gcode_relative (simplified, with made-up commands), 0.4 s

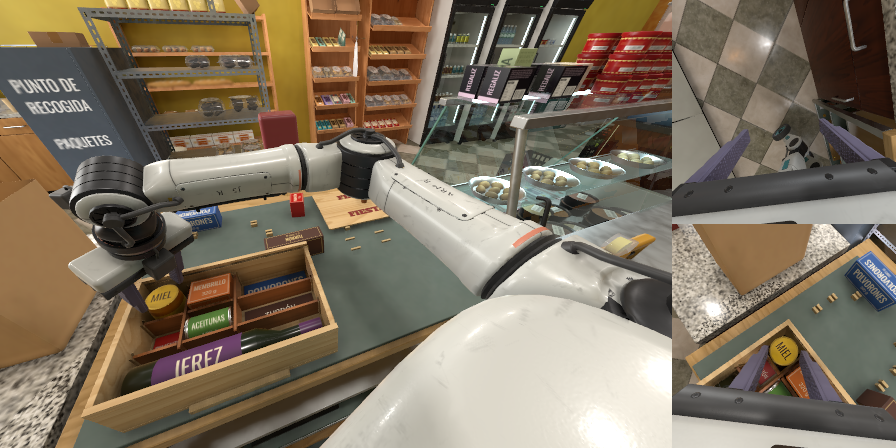R 547 36 116, 37 18 -91, 42 -91 0, 58. L 217 466 93, 0 0 -100, 87 -50 0, 128. Base. Head -40 38. Camera 136 -55 475, 60 -51 -62, -64 -77 0

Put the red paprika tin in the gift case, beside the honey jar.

T1 G91 G1 X-16.3 Y-60.1 Z36.0 A0.1 B-0.1 C0.0 S62.2
